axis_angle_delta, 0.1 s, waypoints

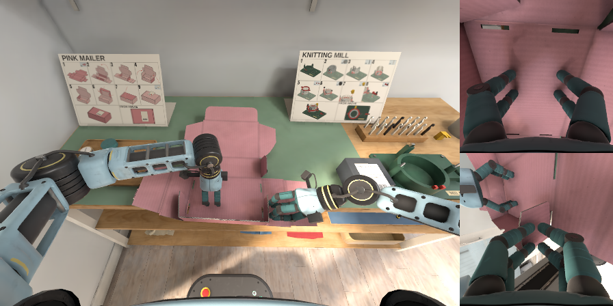R 322 -131 864, 4 76 -64, -3 -64 -77, 3, tips 19 -9 131, 19 10 131, -19 10 131, -19 -10 131. L 402 55 817, 0 0 -100, 100 -2 0, 61, tips 19 38 131, 19 -39 131, -19 -39 131, -19 38 131. Base. Head 0 51. Camera 125 -1 1372, 63 0 -78, 0 -100 0

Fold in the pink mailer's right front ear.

right position: 1.0 3.0 0.0; rotation: 0.04 -0.10 0.99 1.7; gripper: 0.4; thumb: 0.1 -0.1 0.1; index: 0.0 0.0 0.0; middle: 0.0 0.0 0.0; ring: 0.0 -0.1 0.0
left position: 0.0 0.0 -1.2; rotation: -0.25 0.25 0.94 0.9; gripper: 4.6; thumb: -0.1 -0.2 0.0; index: 0.0 0.4 0.1; middle: 0.0 0.5 0.1; ring: 0.0 -0.1 0.0
base: 0.0 0.0 0.0
